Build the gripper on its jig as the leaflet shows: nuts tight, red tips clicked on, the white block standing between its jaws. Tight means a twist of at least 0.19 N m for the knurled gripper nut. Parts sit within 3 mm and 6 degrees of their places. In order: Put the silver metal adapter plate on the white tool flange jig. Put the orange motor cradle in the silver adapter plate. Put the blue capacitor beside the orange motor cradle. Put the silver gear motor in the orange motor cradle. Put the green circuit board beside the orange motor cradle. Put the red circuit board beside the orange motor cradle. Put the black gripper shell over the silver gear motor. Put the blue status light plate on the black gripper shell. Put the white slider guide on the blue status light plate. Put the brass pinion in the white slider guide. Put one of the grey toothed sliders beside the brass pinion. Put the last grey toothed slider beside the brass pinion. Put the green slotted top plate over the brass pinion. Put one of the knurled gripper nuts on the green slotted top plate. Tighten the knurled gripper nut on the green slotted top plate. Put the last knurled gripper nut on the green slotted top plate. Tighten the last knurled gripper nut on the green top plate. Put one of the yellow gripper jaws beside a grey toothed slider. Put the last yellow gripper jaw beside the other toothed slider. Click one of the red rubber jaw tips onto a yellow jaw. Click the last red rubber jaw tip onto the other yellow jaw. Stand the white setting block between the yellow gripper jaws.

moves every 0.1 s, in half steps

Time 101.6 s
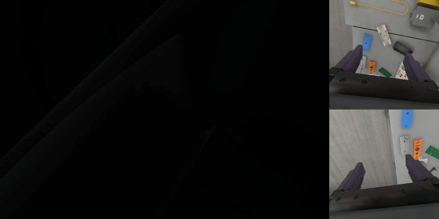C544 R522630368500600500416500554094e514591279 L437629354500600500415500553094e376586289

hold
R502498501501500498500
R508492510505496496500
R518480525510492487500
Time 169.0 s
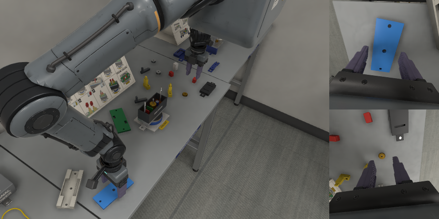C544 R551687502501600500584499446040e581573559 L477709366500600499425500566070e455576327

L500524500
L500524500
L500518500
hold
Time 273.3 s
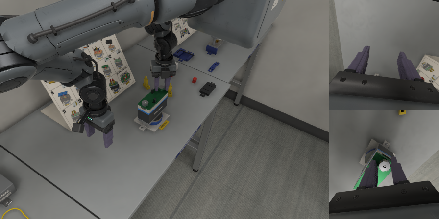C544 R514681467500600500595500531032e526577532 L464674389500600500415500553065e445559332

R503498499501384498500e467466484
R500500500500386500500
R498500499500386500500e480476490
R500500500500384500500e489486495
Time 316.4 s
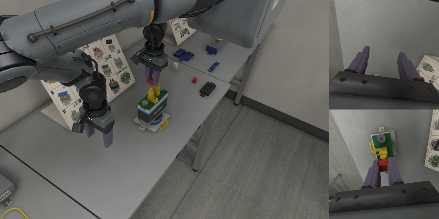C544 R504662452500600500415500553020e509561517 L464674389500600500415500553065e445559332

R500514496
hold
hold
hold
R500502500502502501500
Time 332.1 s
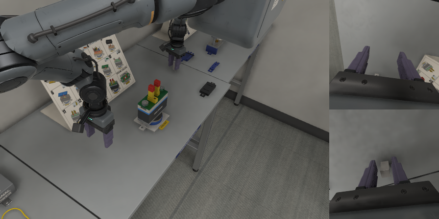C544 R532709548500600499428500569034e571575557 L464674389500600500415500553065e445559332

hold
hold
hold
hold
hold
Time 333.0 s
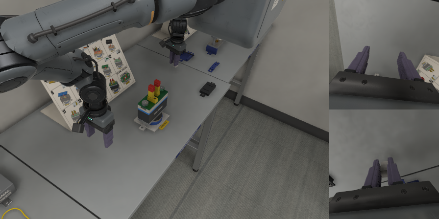C544 R532701547500600500429500571019e573572559 L464674389500600500415500553065e445559332

R482414456501520498500
R472418431500534500500
R464434410500546500500
R462452399500554500500e458506493
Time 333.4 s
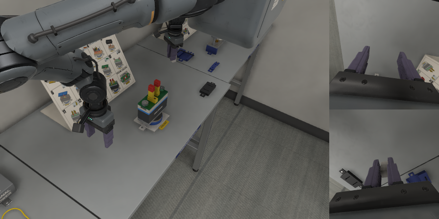C544 R525684531500600500452500588019e575566561 L465674389500600500415500553065e445559332

R457464391498556499500e440516487
R456472388498554499500e431526478
R459474388500554500500e425532470
R456474388500554500500
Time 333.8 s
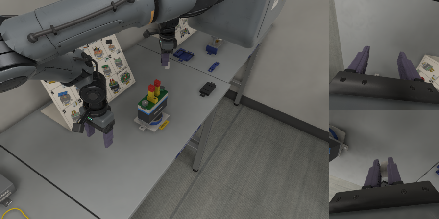C544 R516678506500600500491500600019e561571557 L464674389500600500415500553065e445559332

R456474388500554500500
R456474388500554500500
R458476389500556500500e405524437
R458474389499556497500e389494429
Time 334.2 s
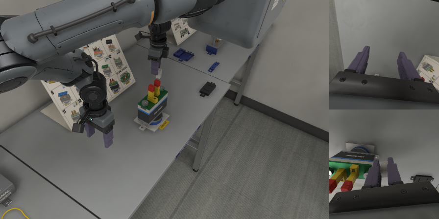C544 R506672482500600500532501595019e541578545 L465674389500600500415500553065e445559332

R458474394501548498500e380466424
R459478402500534500500e397464420
R470492423500522500500e424472432
R484510450e457488452
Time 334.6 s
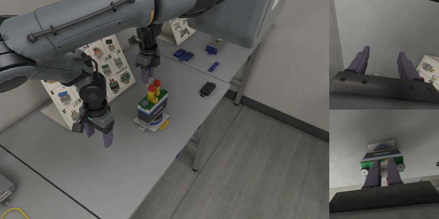C544 R498669463500600500553500585019e519571528 L464674389500600500415500553065e445559332

R491514476e482502475
R498508492e495502492
hold
R500500500500502500500
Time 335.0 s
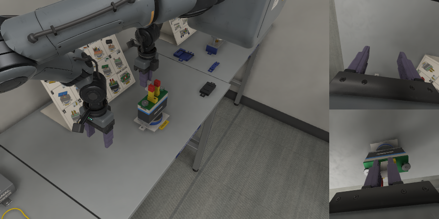C544 R498671461500600500553500585019e517571525 L465674389500600500415500553065e445559332

hold
hold
hold
R506502499
R509504496
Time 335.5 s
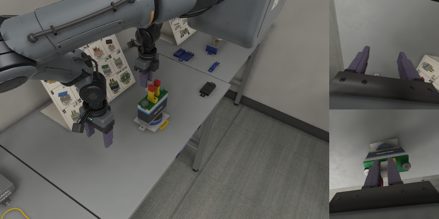C544 R498671460500600500554500584019e517571525 L464674389500600500415500553065e445559332

R510502495
R509500494
R508502495
R508504495
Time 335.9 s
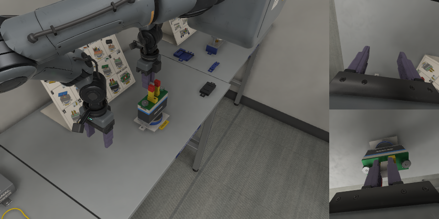C544 R500671459500600500554500584019e517572524 L464674389500600500415500553065e445559332

R505506496
R503508499
R502510501
R500510500
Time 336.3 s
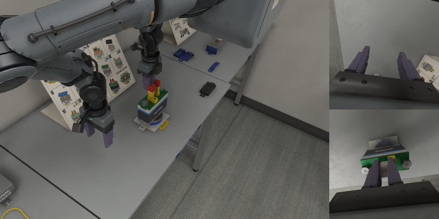C544 R501673459500600500554500584019e517574524 L464674389500600500415500553065e445559332

R501510498
R501510498
R500512500
R499512502
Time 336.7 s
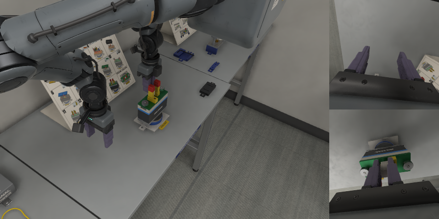C544 R501676459500600500554500584019e517575523 L464674389500600500415500553065e445559332

R499510502
R500506500
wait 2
R500502500500500500510
R500502500500502500508
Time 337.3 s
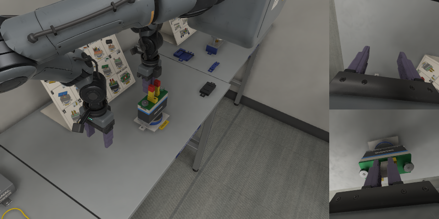C544 R501677459500600500554500584019e518576523 L464674389500600500415500553065e445559332

hold
R500502500500500500500
hold
hold
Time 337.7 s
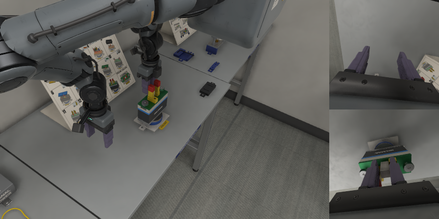C544 R501677459500600500554500584027e518576523 L464674389500600500415500553065e445559332

R497500501498500496500
R492498505495500492500
R488498509494498491500
R486498508492498490500
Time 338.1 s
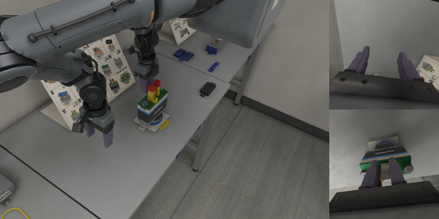C544 R499677460506600496553500585027e518575524 L464674389500600500415500553065e445559332

R490498505494500491500
hold
R500500500
hold
hold
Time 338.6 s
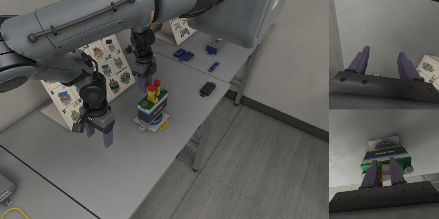C544 R498677461508599494554500584027e518575525 L464674389500600500415500553065e445559332

R500500500500500500483
hold
hold
hold
hold
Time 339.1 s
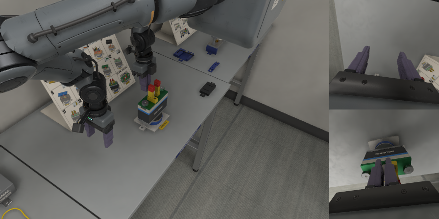C544 R498677460508599494554500584010e518575525 L464674389500600500415500553065e445559332

hold
R503500499
R507500497
R509502494
R509502494
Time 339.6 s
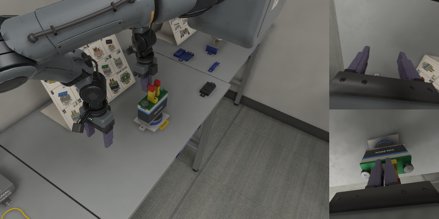C544 R499677460508599494554500584010e518575525 L464674389500600500415500553065e445559332

R510500495
R510500495
R508500495
hold
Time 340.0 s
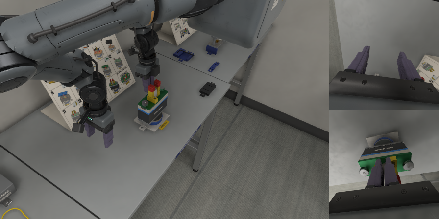C544 R501677459508599494554500584010e519576525 L464674389500600500415500553065e445559332

R497500501
R492500505
R490500505
hold
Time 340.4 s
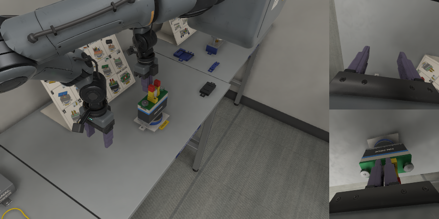C544 R500677459508599494554500584010e519576525 L464674389500600500415500553065e445559332

hold
hold
R496480502500500500540
R491456506500500500540
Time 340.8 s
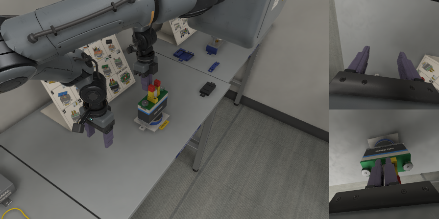C544 R499674460508599494554501584010e518575525 L465674389500600500415500553065e445559332

R475436518500500500540
R461426525501500498540e486442515
R451428531501500498540e479422511
R449442529500500500530e484432507
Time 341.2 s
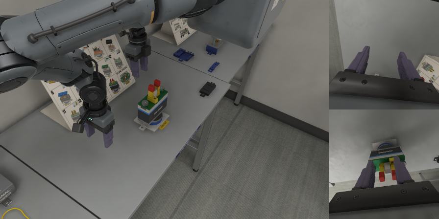C544 R490659465508600495554500584049e516562528 L464674389500600500415500553065e445559332

R461466525e494460506
R475486518
R488498509
hold
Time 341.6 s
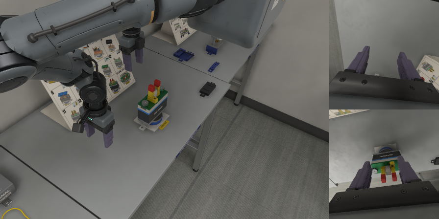C544 R486656469508599494554500584060e515557529 L464674389500600500415500553065e445559332

hold
hold
hold
hold
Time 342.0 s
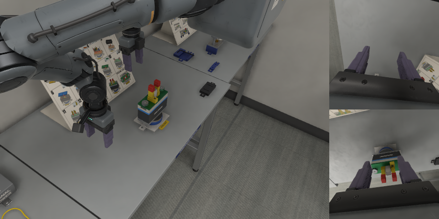C544 R486656469508599494554500584060e515557529 L464674389500600500415500553065e445559332

hold
hold
hold
hold
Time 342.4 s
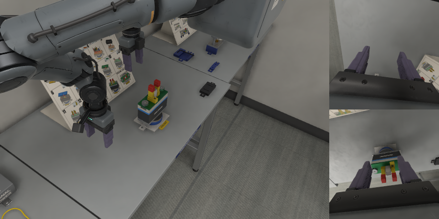C544 R486656469508599494554500584060e515557529 L464674389500600500415500553065e445559332

done
